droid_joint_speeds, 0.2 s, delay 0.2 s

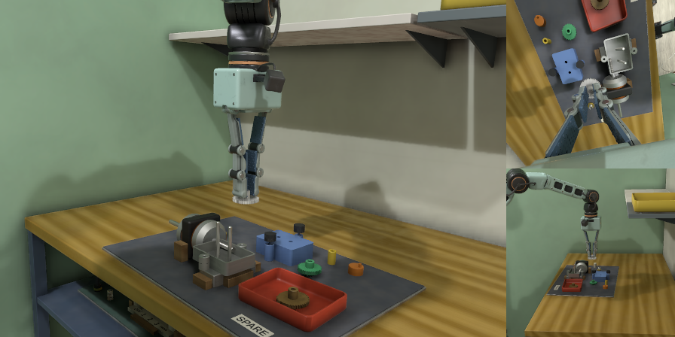R joints -5 40 26 74 -17 70 -58, 580 205 126, 1 0 -100, -100 1 -1, 12. Torso joints 302. Base. Camera 95 -313 288, 68 71 -19, 72 -69 3

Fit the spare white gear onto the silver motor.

[0.25, -0.41, 0.04, 0.72, 0.12, -0.33, -0.10, 0.94, 0.000, 0.000, 0.000, 0.00]
